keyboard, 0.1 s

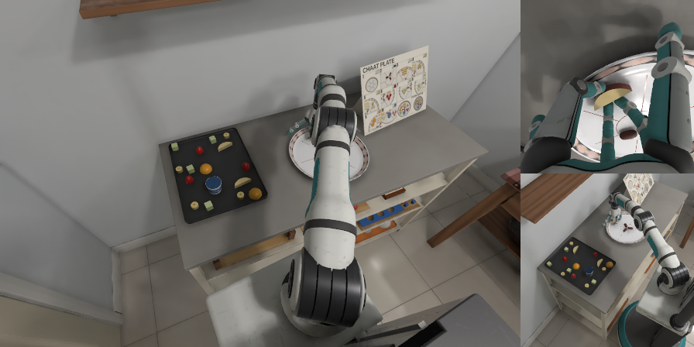R 246 780 836, 0 100 0, 38 0 -93, 23, tips 0 -18 147, 100 -32 140, 10 18 146, -10 18 146, -112 -36 129. Base. Camera 1640, 0 79 61, 100 0 0

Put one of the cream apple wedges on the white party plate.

> z4 thumb 0 -2 0 middle 2 2 0 ring -2 2 0
